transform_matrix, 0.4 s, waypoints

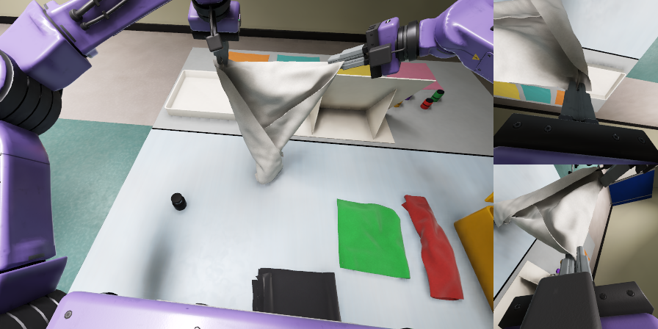R 631 -150 407, 32 80 -51, 30 43 85, 6. L 635 117 405, 36 0 -93, 0 100 0, 3. Base. Head 6 54. Camera 123 7 684, 58 6 -81, 10 -100 0
right matrix: -0.901 0.298 0.316 0.631 0.422 0.430 0.798 -0.150 0.102 0.852 -0.513 0.407; gripper: 0.006
left matrix: -0.933 0.003 0.359 0.635 0.003 1.000 -0.001 0.117 -0.359 0.000 -0.933 0.405; gripper: 0.003
base: 0.000 0.000 0.000
head: 0.100 0.950

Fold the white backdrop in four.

right matrix: -0.905 0.274 0.325 0.679 0.417 0.431 0.800 -0.145 0.079 0.860 -0.504 0.447; gripper: 0.000
left matrix: -0.906 0.001 0.422 0.680 0.001 1.000 -0.002 0.125 -0.422 -0.001 -0.906 0.447; gripper: 0.005
base: 0.000 0.000 0.001
